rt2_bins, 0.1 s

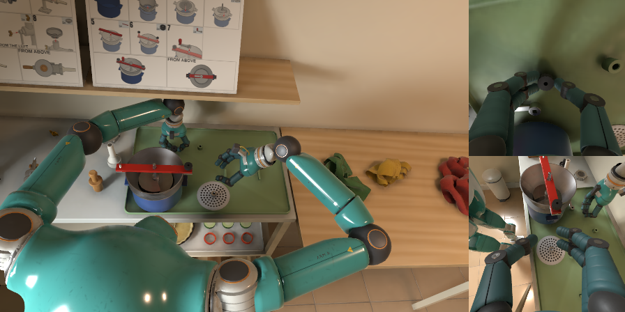R 400 -142 213, 1 70 -72, 99 10 10, 29, tips 0 -23 145, 12 23 146, -12 23 146. L 590 63 23, 0 1 -100, 6 -100 -1, 22, tips 0 20 146, 12 -20 146, -12 -19 147. Base. Camera -162 -180 1033, 61 1 -79, 18 -98 13

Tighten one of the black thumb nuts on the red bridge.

0 129 135 129 115 119 141 193 128 128 128 128 128 128 128 128 128 128 128 128 128 128 128 228 128 127 128 128 129 128 128 129 128 128 128 128
